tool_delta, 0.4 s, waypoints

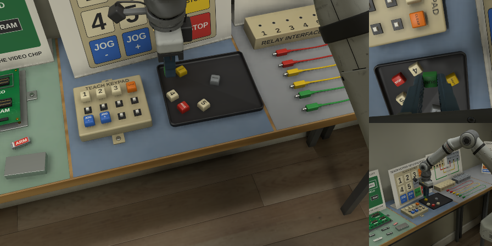R -41 614 572, 0 100 0, -14 0 99, 19. Camera 685, -1 82 57, 100 2 0

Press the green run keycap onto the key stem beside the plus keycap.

R559458499500500396481
